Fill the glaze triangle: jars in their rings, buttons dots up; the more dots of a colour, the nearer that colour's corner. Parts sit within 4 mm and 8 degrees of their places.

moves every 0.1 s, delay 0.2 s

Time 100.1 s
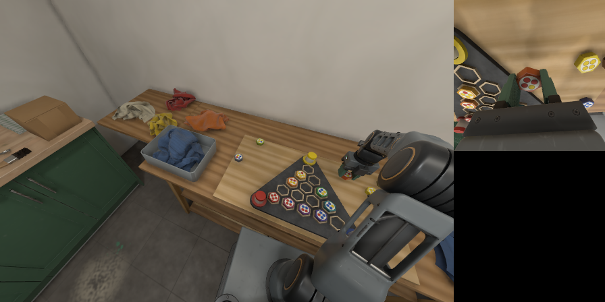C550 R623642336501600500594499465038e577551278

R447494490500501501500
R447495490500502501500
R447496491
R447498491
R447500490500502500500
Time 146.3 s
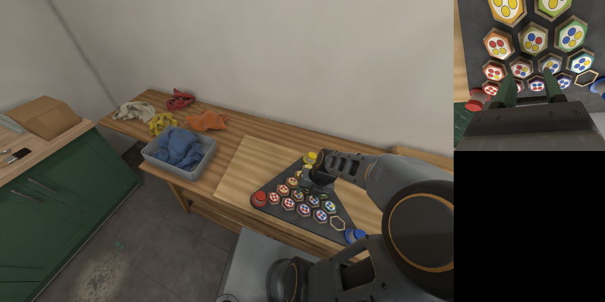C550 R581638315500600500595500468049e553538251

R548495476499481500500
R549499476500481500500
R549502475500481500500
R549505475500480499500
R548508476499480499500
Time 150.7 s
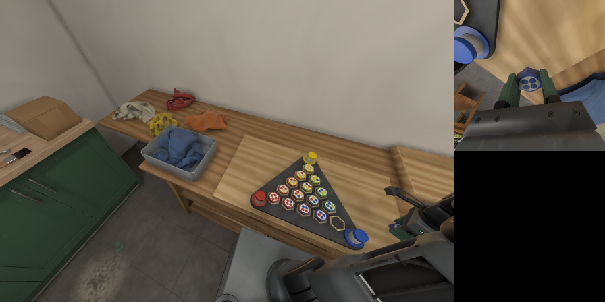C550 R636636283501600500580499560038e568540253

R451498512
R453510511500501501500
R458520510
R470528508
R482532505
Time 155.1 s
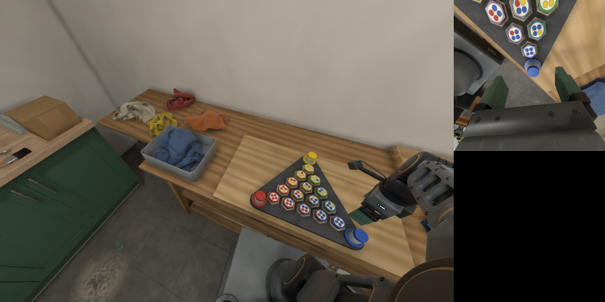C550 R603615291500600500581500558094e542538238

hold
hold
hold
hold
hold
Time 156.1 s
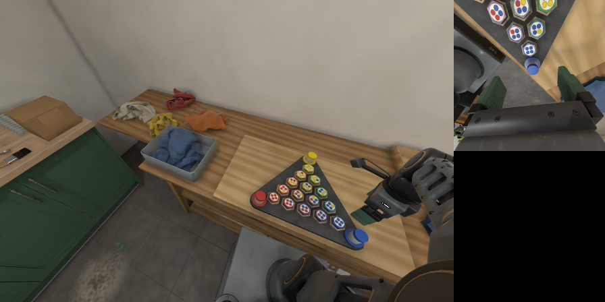C550 R603614291500600500581500558094e542538238

done
